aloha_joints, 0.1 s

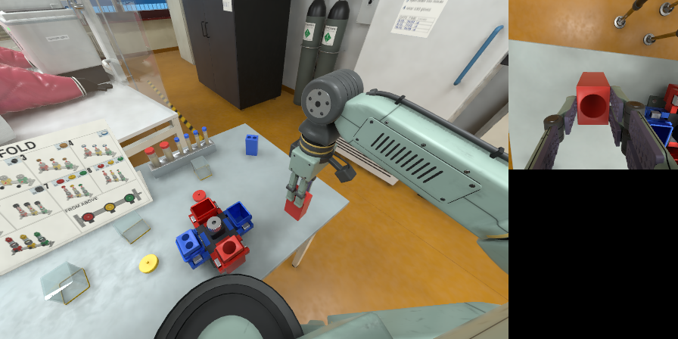R joints 112 104 -63 129 119 -101 -3, 464 -219 181, 1 0 -100, -45 89 0, 38. Torso joints 619. Base. Head -17 46. Camera 233 -24 549, 67 -20 -72, -29 -96 0
[1.946, 1.820, -1.092, 2.253, 2.070, -1.755, -0.048, 0.32, 0.619, 0.000, 0.000, 0.000, -0.298, 0.801]

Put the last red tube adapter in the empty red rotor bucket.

[1.876, 1.884, -1.007, 2.216, 2.171, -1.785, -0.235, 0.00, 0.617, 0.000, 0.000, 0.000, -0.297, 0.801]
